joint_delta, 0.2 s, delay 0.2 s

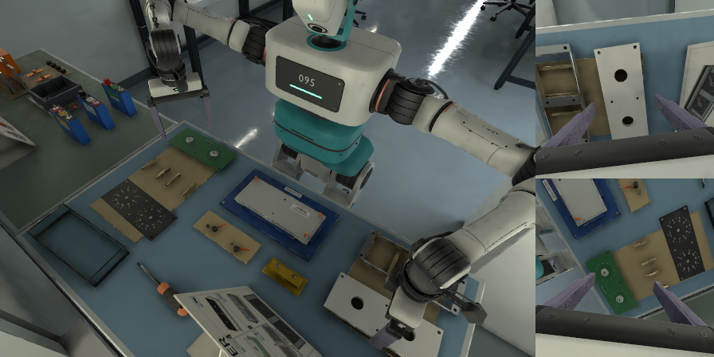R joints 131 64 -115 123 111 -91 -1, 357 -272 166, 1 0 -100, 84 -54 0, 128. L joints 102 74 -104 98 -87 87 -62, 434 431 60, 0 0 -100, 100 8 0, 128. Torso joints 298. Base. Camera 755 340 748, -52 -40 -76, -61 79 1

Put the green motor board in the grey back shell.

R434676468637369502189500 L500500500499500500500500 B500500500
